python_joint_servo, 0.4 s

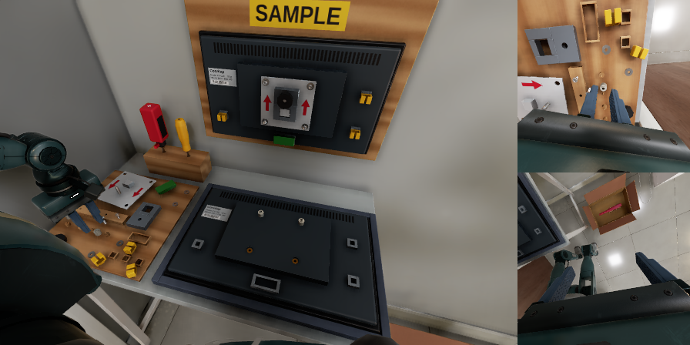R joints 107 79 -74 126 -67 114 -127, 305 -325 317, 0 0 -100, 0 -100 0, 110. L joints 40 105 -71 105 94 -59 84, 273 545 56, 0 0 -100, -99 14 0, 22. Torso joints 395. Base. Head 24 41. Camera 106 34 531, 69 31 -66, 41 -91 0
right.servo_j([1.860, 1.370, -1.291, 2.196, -1.171, 1.987, -2.223])
right.gripper.move(0.110)
left.servo_j([0.706, 1.826, -1.242, 1.839, 1.640, -1.024, 1.458])
left.gripper.move(0.022)
torso.move(0.395)
base.move(0.000, 0.000, 0.000)
head.move(0.419, 0.720)

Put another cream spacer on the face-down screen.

left.servo_j([0.673, 1.774, -1.280, 1.802, 1.607, -0.959, 1.471])
